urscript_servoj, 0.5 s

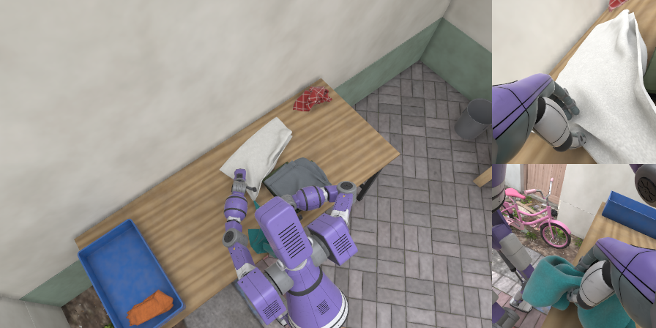R joints 65 57 -63 133 87 -65 -25, 252 -75 86, -26 0 -96, -5 100 1, 8, tips 11 36 124, 19 59 125, 5 59 125, -13 57 121. L joints 86 -7 -69 39 42 -37 14, 651 -134 19, 11 -8 -99, -82 56 -13, 30, tips 14 -24 124, 21 -70 126, 4 -70 125, -12 -70 121. Torso joints 425. Base. Camera -87 275 1983, 37 -22 -90, -59 -80 -5
servoj([1.1284, 0.9868, -1.1054, 2.3190, 1.5233, -1.1392, -0.4304]) # right
rq_move(235) # right
set_thumb([0.011, 0.036, 0.124]) # right
set_index([0.019, 0.059, 0.125]) # right
set_middle([0.005, 0.059, 0.125]) # right
set_ring([-0.013, 0.057, 0.121]) # right
servoj([1.4962, -0.1198, -1.1994, 0.6825, 0.7398, -0.6422, 0.2515]) # left
rq_move(175) # left
set_thumb([0.014, -0.024, 0.124]) # left
set_index([0.021, -0.070, 0.126]) # left
set_middle([0.004, -0.070, 0.125]) # left
set_ring([-0.012, -0.070, 0.121]) # left
set_torso([0.425])
set_base([0.000, 0.000, 0.0000])

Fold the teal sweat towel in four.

servoj([1.1179, 0.9745, -1.1175, 2.2991, 1.5906, -1.1649, -0.4500]) # right
rq_move(255) # right
set_thumb([0.020, 0.075, 0.104]) # right
set_index([0.020, 0.035, 0.114]) # right
set_middle([0.005, 0.047, 0.120]) # right
set_ring([-0.011, 0.052, 0.119]) # right
servoj([1.4837, -0.1330, -1.2002, 0.6266, 0.7479, -0.5817, 0.2151]) # left
rq_move(214) # left
set_thumb([0.011, -0.044, 0.119]) # left
set_index([0.021, -0.069, 0.126]) # left
